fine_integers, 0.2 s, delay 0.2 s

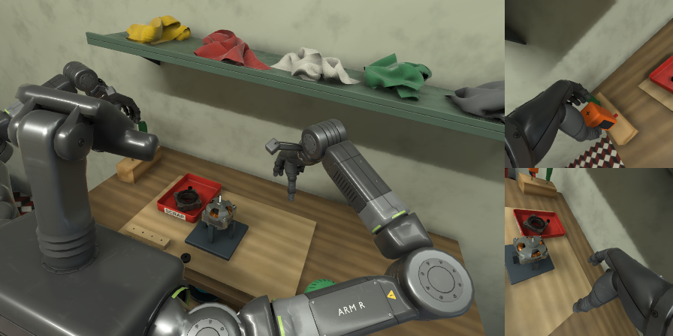R 498 -203 254, 0 0 -100, 82 57 0, 91, tips 15 -6 124, 23 100 126, 6 100 125, -10 41 66, -22 39 60. L 592 402 223, 6 -2 -100, -98 17 -6, 62, tips 15 -8 124, 21 -86 125, 4 -85 125, -12 -86 122, -28 -88 109. Base. Camera -126 -300 711, 79 24 -56, 36 -93 11
49777,-20259,25415,14533,27812,11,9129,1474,-626,12443,2325,9980,12581,636,10026,12545,-990,4062,6619,-2168,3874,5957,59204,40168,22254,-20020,23745,-768,6201,1476,-841,12410,2078,-8557,12519,389,-8528,12510,-1223,-8554,12172,-2771,-8766,10915,0,0,0

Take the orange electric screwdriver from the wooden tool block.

49707,-20239,25458,14529,27812,15,9140,1457,-629,12440,2304,9910,12584,633,10045,12544,-995,4085,6570,-2146,3869,5961,59053,40309,16625,-19507,24626,-19,6256,1487,-807,12394,2082,-8597,12519,392,-8532,12506,-1220,-8571,12173,-2769,-8747,10929,-2,-6,3
